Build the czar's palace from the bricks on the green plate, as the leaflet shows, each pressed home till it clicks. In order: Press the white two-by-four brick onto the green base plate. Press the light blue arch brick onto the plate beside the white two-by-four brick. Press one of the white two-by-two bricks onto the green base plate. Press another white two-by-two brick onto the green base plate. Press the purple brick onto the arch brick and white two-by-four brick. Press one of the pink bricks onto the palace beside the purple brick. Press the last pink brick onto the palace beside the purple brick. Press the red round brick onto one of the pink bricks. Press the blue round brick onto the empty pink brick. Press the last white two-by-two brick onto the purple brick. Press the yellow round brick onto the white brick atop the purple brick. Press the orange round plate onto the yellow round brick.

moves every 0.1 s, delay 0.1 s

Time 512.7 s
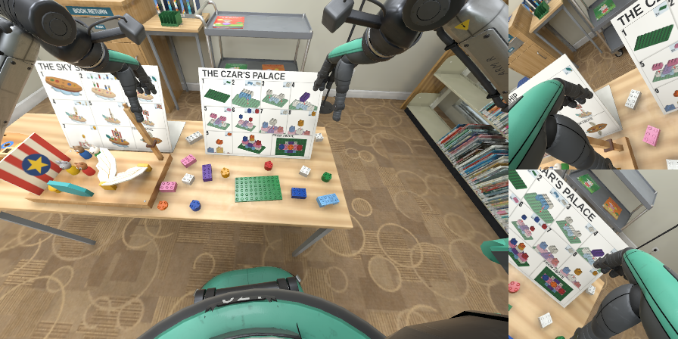C555 R544556337500600500488500599096t515488623i521606624m504606625r487607622l472604602e614545275 L433563345500600501511501401096t515512623i521394624m504394625r488393622l472396602e394560262

hold
L500493500
L500483500
L500476500
L500476500
L500483500
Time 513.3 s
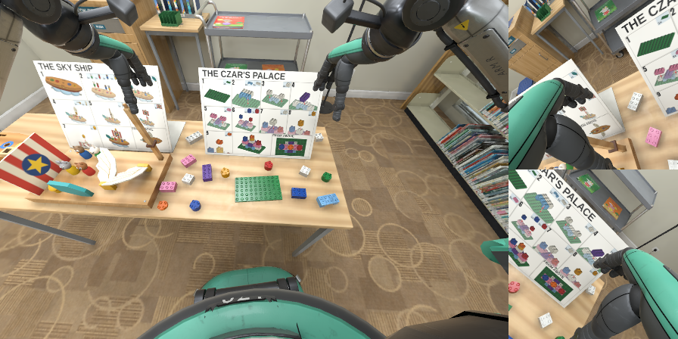C555 R544556337500600500488500599096t515488623i521606624m504606625r487607622l472604602e614545275 L433554345500600501511501401096t515512623i521394624m504394625r488393622l472396602e395557265

L500492500
hold
hold
B500501501
B500504510
B499510526
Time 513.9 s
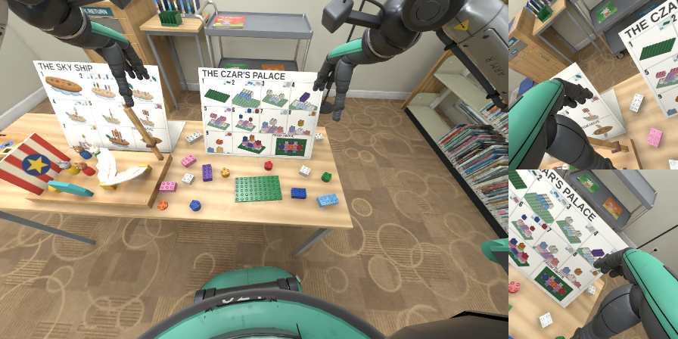C555 R544556337500600500488500599096t515488623i521606624m504606625r487607622l472604602e613545275 L433552345500600501511501401096t515512623i521394624m504394625r488393622l472396602e395556265

B497516544
B496521557
R496498498 L496500498 B496525566
B496526569
B495525566
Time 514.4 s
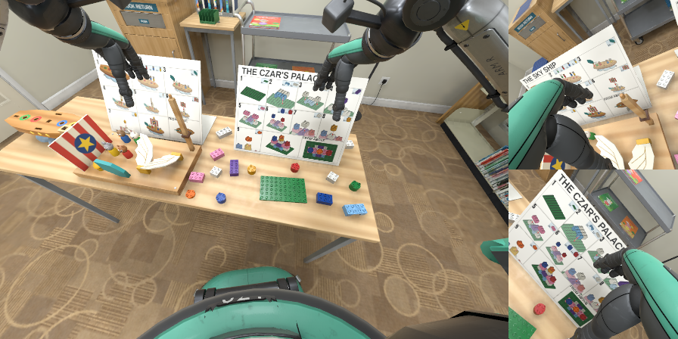C555 R544556337500600500488500599096t515488623i521606624m504606625r487607622l472604602e611545277 L433553345500600501511501401096t515512623i521394624m504394625r488393622l472396602e393556263

B496521558
B497517545
B498511529
B499504512
hold
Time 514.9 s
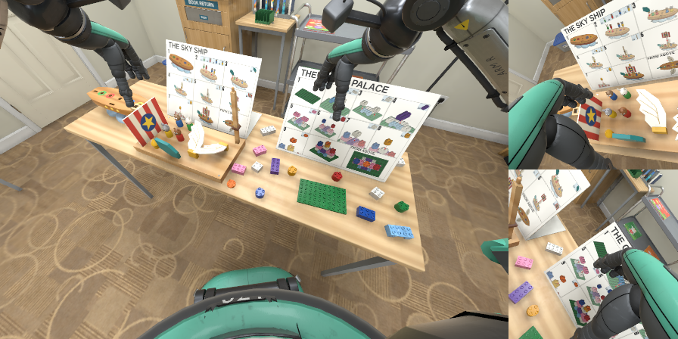C555 R544556337501600500488500599096t515488623i521606624m504606625r487607622l472604602e614545275 L433553345500600501511501401096t515512623i521394624m504394625r488393622l472396602e396556266

hold
hold
hold
hold
hold
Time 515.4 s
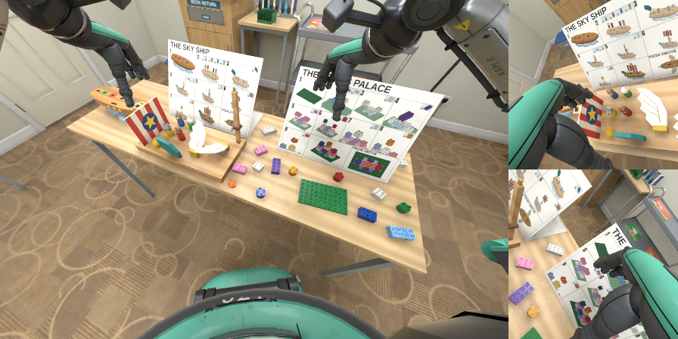C555 R544556337500600500488500599096t515488623i521606624m504606625r487607622l472604602e614545275 L433553345500600501511501401096t515512623i521394624m504394625r488393622l472396602e396556266

Ri501500500r500489501l500498501
Ri502500500m501500500r500458494l502476507
Ri502500500m502500500r502437467l506446496
Rm502500500r503450448l507440468
Rl505463455
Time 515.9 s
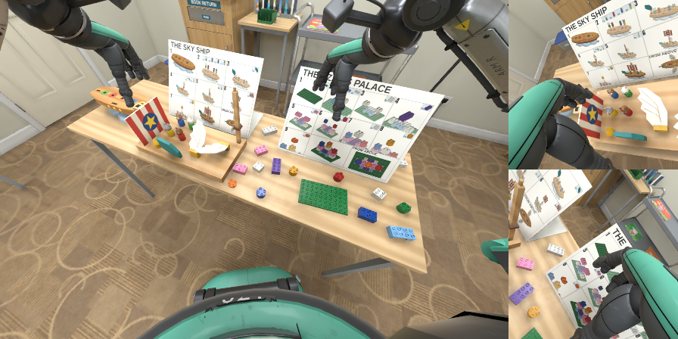C555 R544556337500600500488500599096t515488623i523605624m505606625r489549602l476561605e614545275 L433553345500600501511501401096t515512623i521394624m504394625r488393622l472396602e395556266

Rl501489465
Rl500500486
Ri500498501r500501495l500501494
R497504506t500506501i500491501m500494500
R493511516500499499500t500511501i500486501m500488500
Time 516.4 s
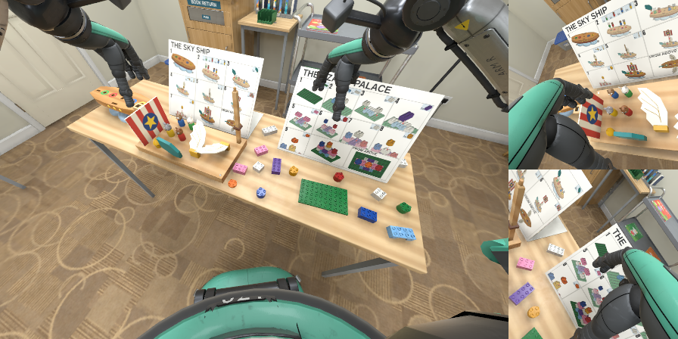C555 R544556337500600500488500599096t515488623i523604625m506606625r490540568l478539561e613545275 L433553345500600501511501401096t515512623i521394624m504394625r488393622l472396602e395556266

R489520527500497498500t500512501i501488500m500488500
R485527537501496497500t500513500i501490500m500488500
R482533543501495496500t500512500i500496500m500488500
R481536545501494496500t500506500i500496500m500495500
R481537545502493496500t500505500i500496500m500495500
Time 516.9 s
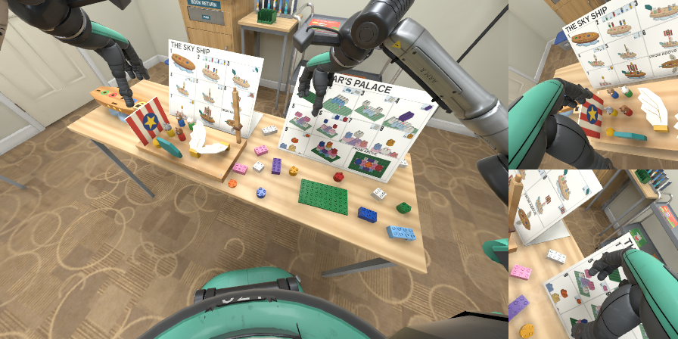C555 R537569354505600500482501598065t515507624i524587626m506586625r490540566l479539560e602551285 L433553345500600501511501401096t515512623i521394624m504394625r488393622l472396602e395556266

R482538545503493495500t500505500i500498500m500498500
R482540544503493495500t501515499i499494500m500493499r500500497l500500498
R482541543503493495500t500503500i500498500m500498500r500500499l501500500
R482543541503493495500t500496500i500499500m500501500
R483545539503493496500i500502500r500500501l500500501e467503515
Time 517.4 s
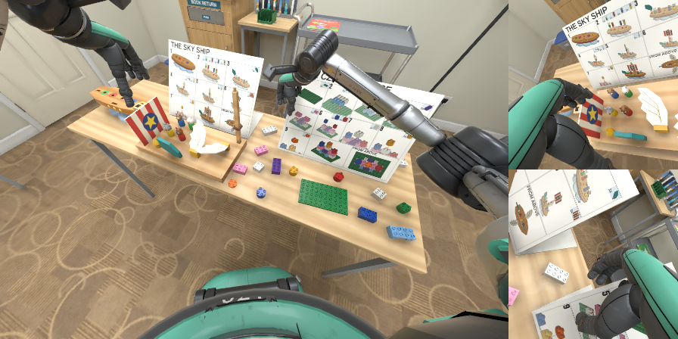C555 R528589377514599503469501595050t515517624i523582626m506582625r490540565l479539559e586556294 L433553345500600501511501401096t515512623i521394624m504394625r488393622l472396602e395556266

R485546535503494496500m500501500r500500501e469498514
R489545530503495497500i500501500e470498512
R492541521502497498500e475501507
R496534511502498499500e484502503
R499521504e493501501
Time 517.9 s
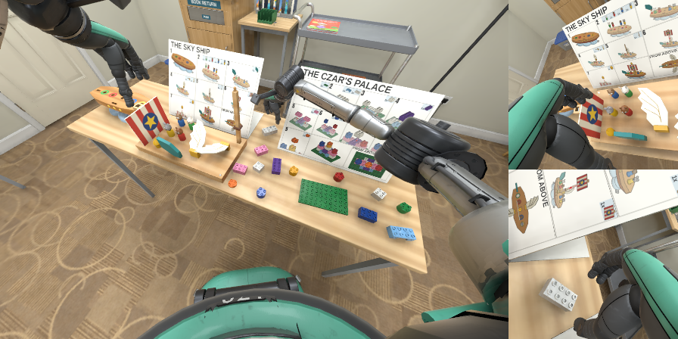C555 R522612392519598507461501592058t515510624i523583626m506583625r490540566l478539560e572556299 L433552345500600501511501401096t515512623i521394624m504394625r488393622l472396602e396556266

R501508501
R500501500
hold
R500500500t500501500
R498504500t500506500i500495500m500495500
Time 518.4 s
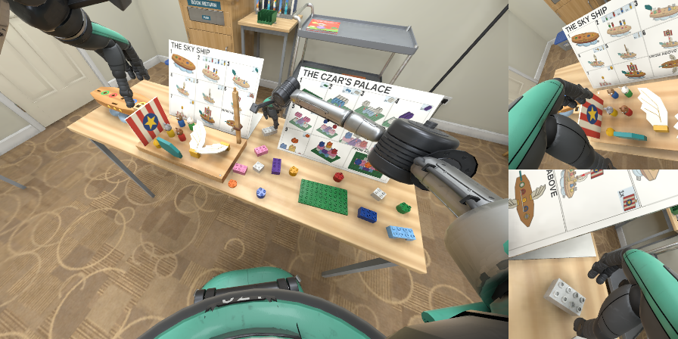C555 R522616393519598508461500592058t515510624i523583626m506583625r490540566l478539560e571556299 L433553345500600501511501401096t515512623i521394624m504394625r488393622l472396602e396556266

R497511499500499500500
R496518498m500495500
R498523499t500504500i500495500m500495500
R500521499t500504500i500495500m500495500
R500514500i500495500m500495500
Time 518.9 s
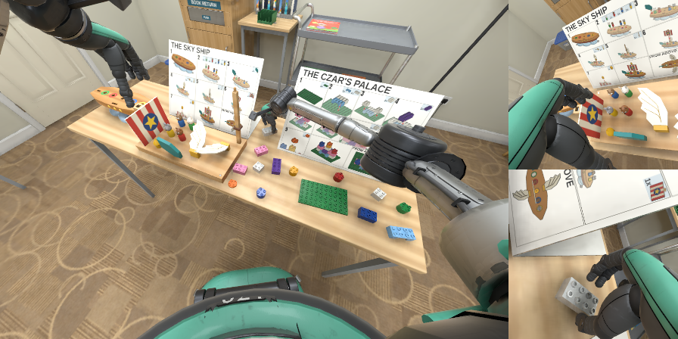C555 R521625393519598508460500592043t515518624i523576626m506575625r490540566l478539560e568559298 L433553345500600501511501401096t515512623i521394624m504394625r488393622l472396602e396556266

R500507500500500500500t500504500i500494500m500495500
Rt500504500i500494500m500495500
Rt500504500i500494500m500495500
Rt500504500i500494500m500495500
Rt499504500i500494500m500495500
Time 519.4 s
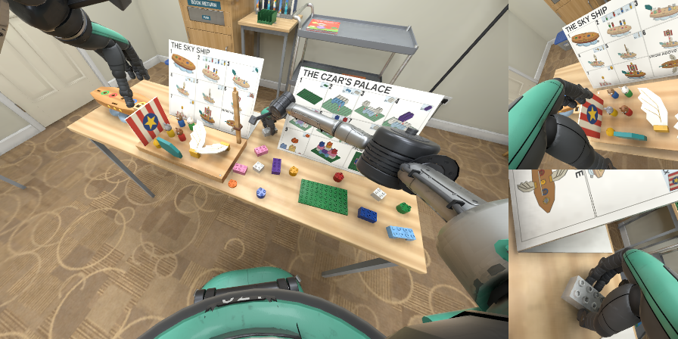C555 R520627393519598508460500592030t515523624i524567626m506568625r490540566l478539560e567560298 L433553345500600501511501401096t515512623i521394624m504394625r488393622l472396602e396556266

Rt499500500i500498500m501500500
R500490500t501509498i500496498m500497498r500500499l500500499
R500476500t502518495i499492497m500494497r500500497l501500497
R500458500t502523494i499490497m499490497
R500444498t502521494i498489497r500500497l501501497
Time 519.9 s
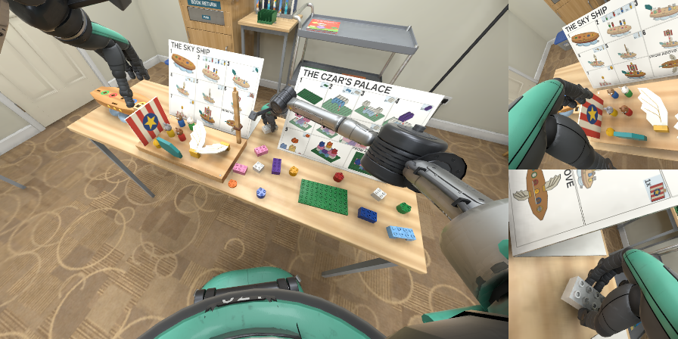C555 R520618393519598508460500592027t515525624i524566625m506567625r490540564l479539557e570556299 L433553345500600501511501401096t515512623i521394624m504394625r488393622l472396602e396556266

R502438492t502521494m499490496r500500497l501500497
R503438483i498488497m500490496r500500497l500500498
R506448467r500500497l500500498e534487493
R509462451e541494485
R512478440r500501497l500501498
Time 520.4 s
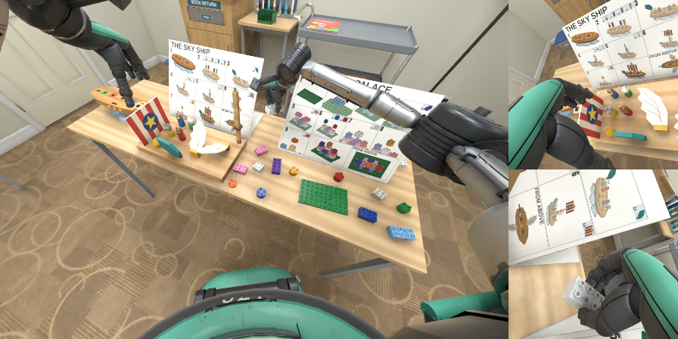C555 R522592383519598509460499592027t515524624i523565626m506566625r491540560l479540554e582548298 L433553345500600501511501401096t515512623i521394624m504394625r488393622l472396602e396556266

R513487436
R513495433
R513498433r499501499l500501498
R513501434
R512503437
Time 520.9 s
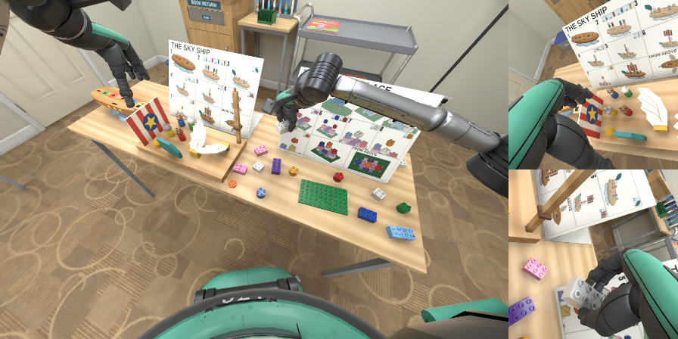C555 R529587349519598509460499592026t515524624i523565626m506566625r490541557l478541552e604547285 L433553345500600501511501401096t515512623i521394624m504394625r488393622l472396602e396556266

R510508448r500501499l500501500
R507514464
R504514481
R501508493
hold
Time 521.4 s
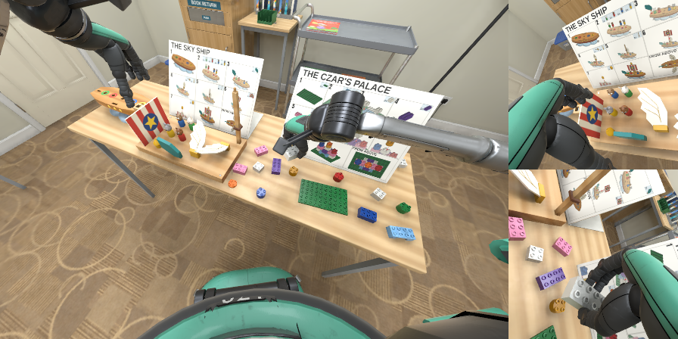C555 R532592330519598508460500592026t515524624i523565626m506566625r490542556l478542551e614546274 L433553345500600501511501401096t515512623i521394624m504394625r488393622l472396602e395556266

hold
hold
B499497498
B498490494
B495480488
B493471482
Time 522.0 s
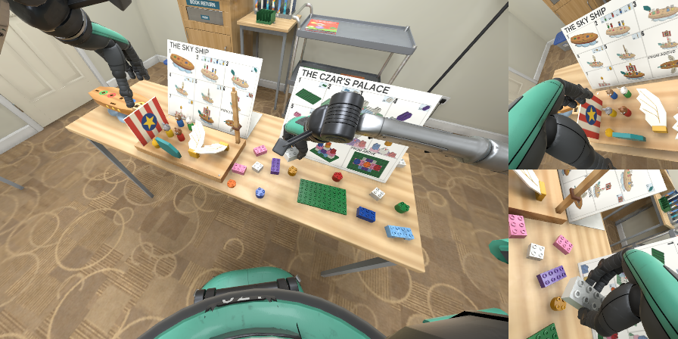C555 R533591330520598508460501592026t515524624i523565626m506566625r490542556l478542551e617546273 L433553345500600501511501401096t515512623i521394624m504394625r488393622l472396602e398556266

B490462476
B489456472
B487451469
B486448467
B486446466
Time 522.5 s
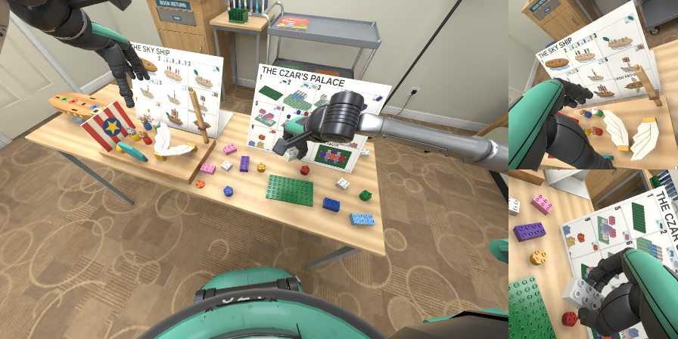C555 R532592330519598508460500592026t515524624i523565626m506566625r490542556l478542551e614546274 L433553345500600501511501401096t515512623i521394624m504394625r488393622l472396602e396556266

B486447466
B487450468
B488455471
B490461475
B492469480
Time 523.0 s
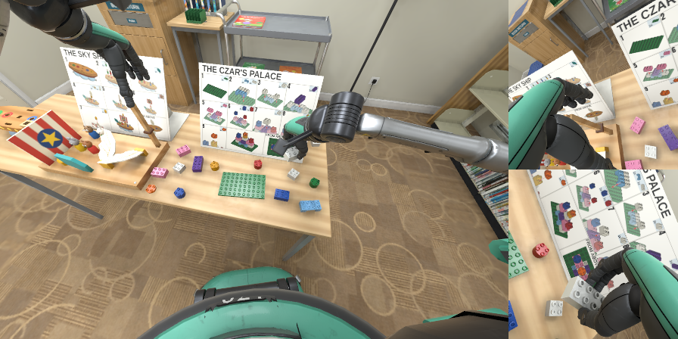C555 R532592330519598508460500592026t515524624i523565626m506566625r490542556l478542551e613546274 L433553345499600501511501401096t515512623i521394624m504394625r488393622l472396602e395556266

B494478486
B497487492
hold
R497499500
hold
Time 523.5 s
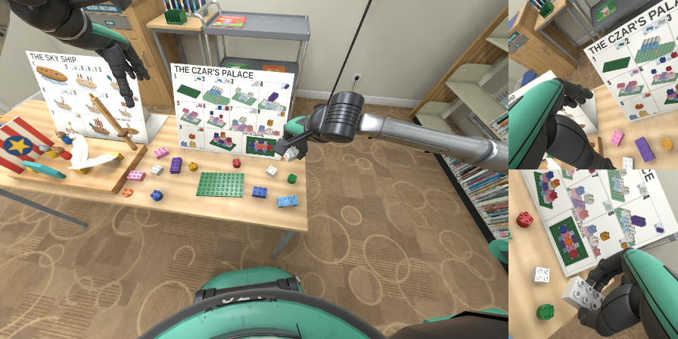C555 R532592330519598508460500592026t515524624i523565626m506566625r490542556l478542551e613546274 L433553345499600501511501401096t515512623i521394624m504394625r488393622l472396602e395556266

Rt503521494r500501499
hold
hold
hold
hold
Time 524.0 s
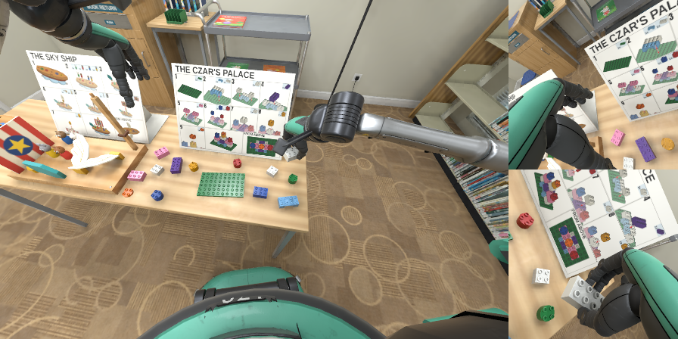C555 R532592330519598508460500592027t516524624i523565626m506566625r490543556l478542551e614546274 L433553345500600501511501401096t515512623i521394624m504394625r488393622l472396602e395556266

R497485499500501500500
R491472498500503500500
R471470496500505500500
R451478493500507500500
R437487491500509500500
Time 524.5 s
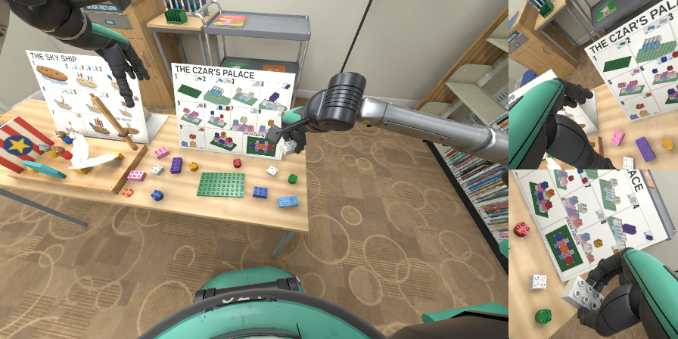C555 R524582329519598507465500594027t516524624i523565626m506566625r490543556l478542551e603547286 L433553345500600501511501401096t515512623i521394624m504394625r488393622l472396602e395556266

R432495490500510500500e431496546
R431501489500511501500e429478540
R433506489501511501500e428467531
R437518489501511500500e429468521
R443530491501511501500e433476511
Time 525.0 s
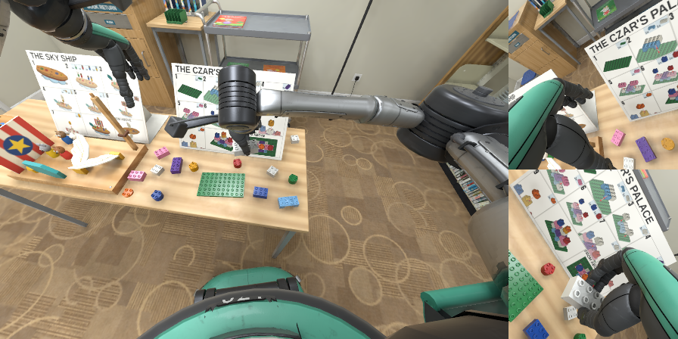C555 R490582323520598503483500599027t516524624i523565626m506566625r490543556l478542551e566537304 L433553345500600501511501401096t515512623i521394624m504394625r488393622l472396602e395556266

R459545494500511501500e448498503
R475557496500510501500
R489564498500508501500
R496562499501507502500
R499551499500505501500
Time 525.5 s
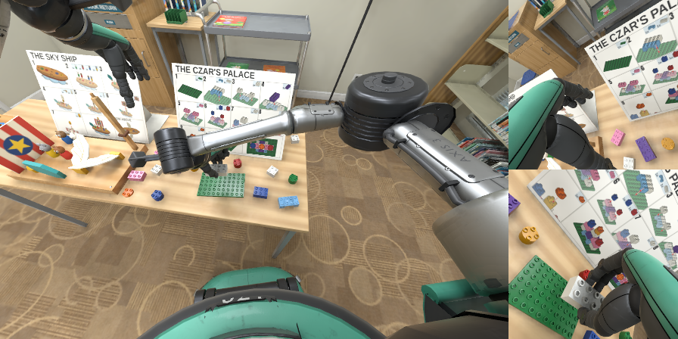C555 R475606321521598500500500600027t516524624i523565626m506566625r490543556l478542551e549541304 L433553345500600501511501401096t515512623i521394624m504394625r488393622l472396602e396556266

R500538499500502501500
R500521499
hold
hold
hold
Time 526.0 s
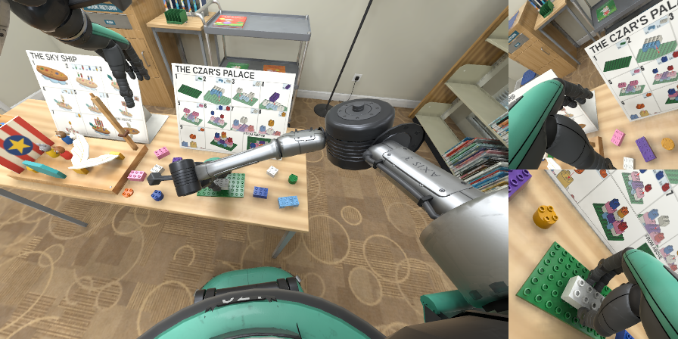C555 R474622321519598500505499600027t516524624i523565626m506566625r490543556l478542551e546549302 L433553345500600501511501401096t515512623i521394624m504394625r488393622l472396602e396556266

hold
R501502500499499500500
R502504499
R502505499499499500500
R501504499
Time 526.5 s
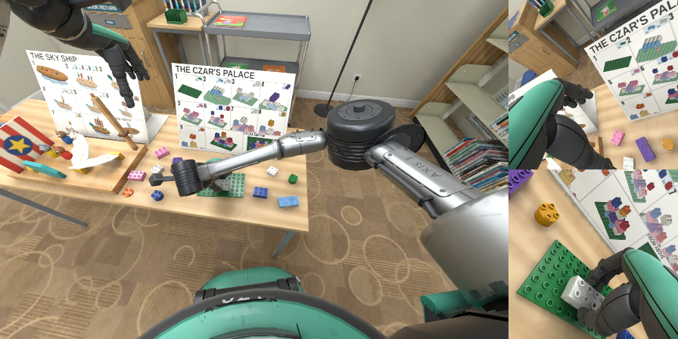C555 R475624321519598499503500600027t516524624i523565626m506566625r490543556l478542551e546550302 L433553345500600501511501401096t515512623i521394624m504394625r488393622l472396602e396556266

R500504500t501521494m499491497
R500503500
hold
hold
R500505500t503532488i498483494m500486494r500500501
R500509500t504540483i498478492m500481492
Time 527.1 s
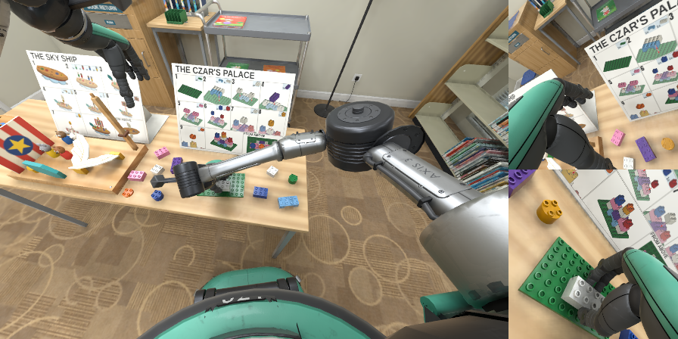C555 R475625321519598499503501600026t515525624i523565626m506566625r490543556l478542551e546551302 L433553345500600501511501401096t515512623i521394624m504394625r488393622l472396602e396556266

R501511499t505541482
R501514499t505542481i497478491m499481492
R500516500m498480491r500500499
R500516499
R501515499
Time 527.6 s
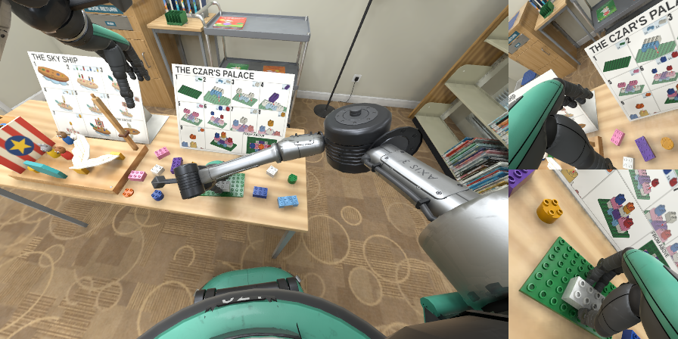C555 R474627322519598500504499600025t514523624i524563624m505563624r490543556l478542551e545551302 L433553345500600501511501401096t515512623i521394624m504394625r488393622l472396602e395556266

R501514498
R501508498e502506499
R501503498
R501502499
hold
hold
